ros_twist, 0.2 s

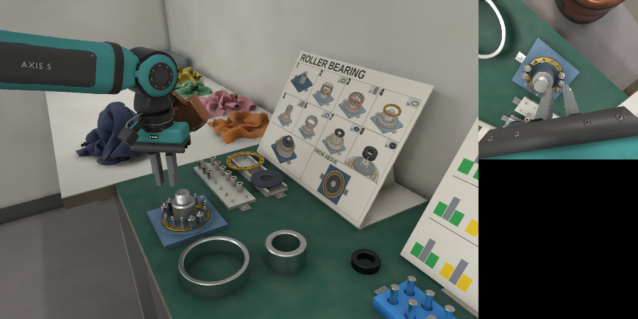R 637 -117 97, 0 1 -100, -43 90 1, 19. Camera 194 -679 486, 69 57 -45, 61 -79 -6

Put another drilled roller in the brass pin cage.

twist: {linear: {x: 0.174, y: -0.074, z: -0.008}, angular: {x: 0.00, y: 0.00, z: 0.00}}
gripper: {position: 0.021}
